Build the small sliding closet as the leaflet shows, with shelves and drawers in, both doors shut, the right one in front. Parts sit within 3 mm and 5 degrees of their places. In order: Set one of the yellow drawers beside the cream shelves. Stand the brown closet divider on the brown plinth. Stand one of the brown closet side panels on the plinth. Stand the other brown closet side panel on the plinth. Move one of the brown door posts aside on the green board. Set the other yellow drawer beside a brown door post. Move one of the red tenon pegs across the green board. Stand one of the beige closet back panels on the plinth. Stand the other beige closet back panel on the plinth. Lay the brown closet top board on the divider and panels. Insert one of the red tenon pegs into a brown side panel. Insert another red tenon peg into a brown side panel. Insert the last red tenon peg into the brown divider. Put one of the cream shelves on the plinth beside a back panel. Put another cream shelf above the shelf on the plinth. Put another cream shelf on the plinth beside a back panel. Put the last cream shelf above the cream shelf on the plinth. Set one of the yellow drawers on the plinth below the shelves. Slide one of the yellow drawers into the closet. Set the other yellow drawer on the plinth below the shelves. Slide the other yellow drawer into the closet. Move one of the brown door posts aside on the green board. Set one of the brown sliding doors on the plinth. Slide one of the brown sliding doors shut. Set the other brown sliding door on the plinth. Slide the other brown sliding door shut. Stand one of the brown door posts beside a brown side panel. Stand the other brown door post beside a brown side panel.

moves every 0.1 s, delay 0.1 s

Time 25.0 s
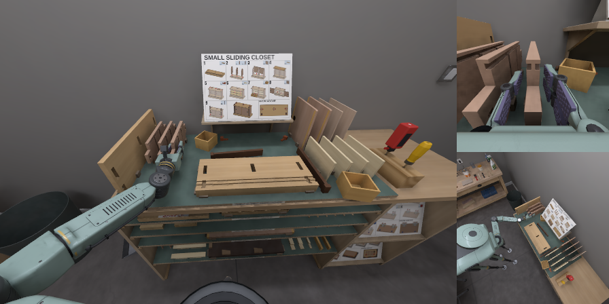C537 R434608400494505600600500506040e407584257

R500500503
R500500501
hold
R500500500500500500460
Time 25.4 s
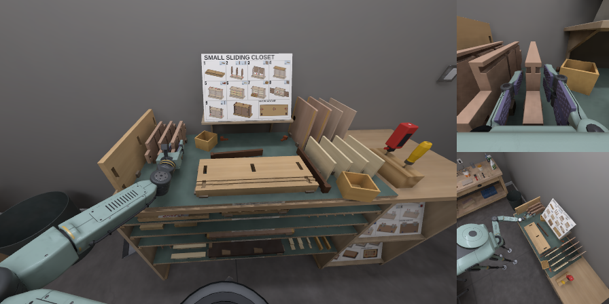C537 R434608401494505600600500506040e407584258

R500500500
hold
hold
hold
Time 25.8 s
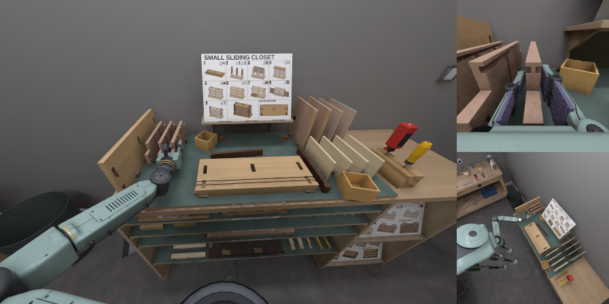C537 R434608401494505600600500506021e407584258

hold
hold
hold
hold
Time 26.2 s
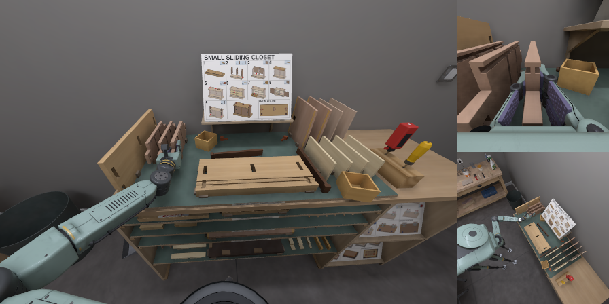C537 R434608401494505600600500506016e407584258

hold
R500494499
R501486498
R504474496501498498500
R509467493503496495500
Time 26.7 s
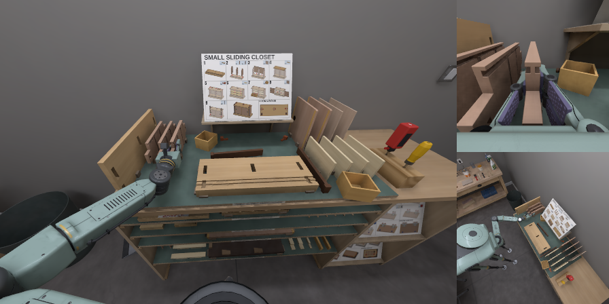C537 R434605400494506600600500506016e407578257

R516463491505493491500
R521463490506490487500
R524464489506489486500
R525465488506488485500
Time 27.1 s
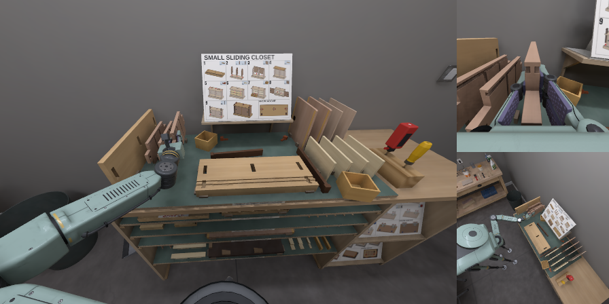C537 R443588396480502598596482520016e408571260

R524468488505488486500
R524471488504488486500
R524476486501488487500
R523483485498489487500
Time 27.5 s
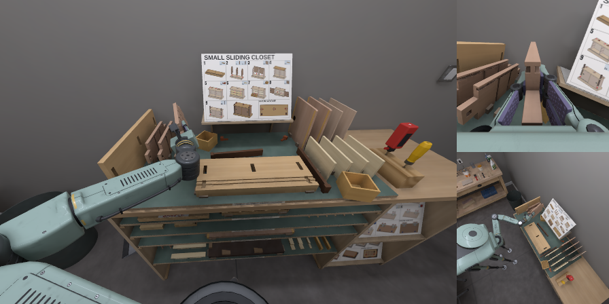C537 R452576390463504593585462536016e411567270

R523488484495489488500
R522492484492490489500
R518493484490493490500
R513491484489497490500
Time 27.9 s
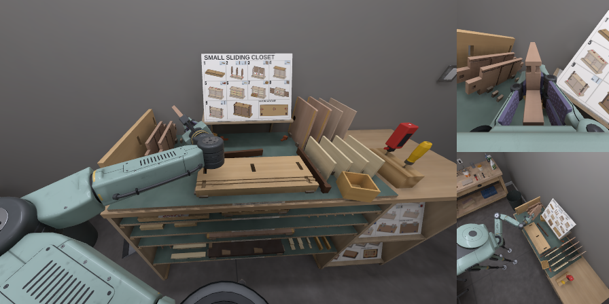C537 R461573383453522586573454551016e415562280

R506488486489502492500
R500485488489506494500
R494482489488510495500
R492480489488513495500
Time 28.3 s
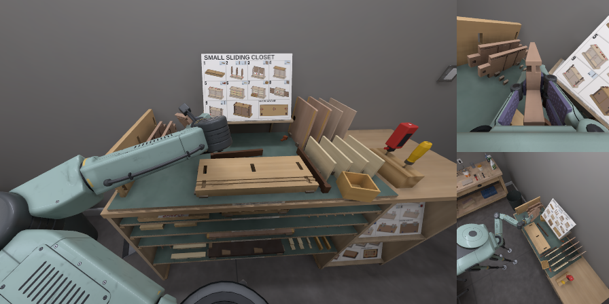C537 R463568378461540583571456555016e414560274

R491480489489514496500
R491479489489514496500
R492480490488513496500
R494481491488513496500e500496495
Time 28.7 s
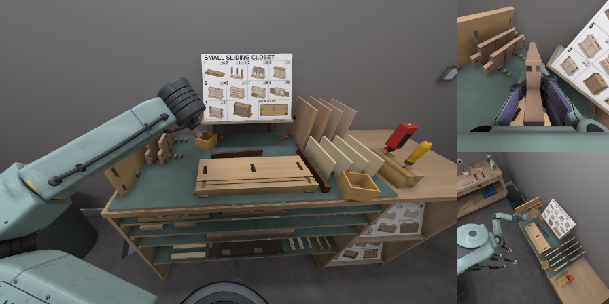C537 R459560373481557580579460547016e411562267

R502485493488513497500e503492502
R509488494487512498500
R520492496486512500500
R528495499486511501500
